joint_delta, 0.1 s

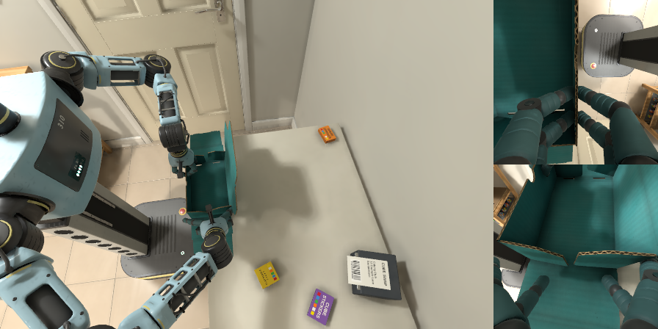R joints 71 55 -103 96 124 -48 10, 414 -126 837, -14 66 -73, 99 15 -6, 112, tips 18 -91 115, 19 82 123, -19 43 131, -19 -44 131. L joints 57 32 -81 117 66 -95 82, 330 61 861, -9 1 -100, -100 0 9, 0, tips 18 6 130, 19 -7 130, -19 -6 130, -19 6 130. Torso joints 717. Base. Camera 546 -388 1659, 1 48 -88, 99 -13 -6

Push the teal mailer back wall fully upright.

R503532473576438598567500t500500500i500491505m500501500r500499500 L501499501498501501499500t499479488i500531478m501528482r501469479 T499 B500500500
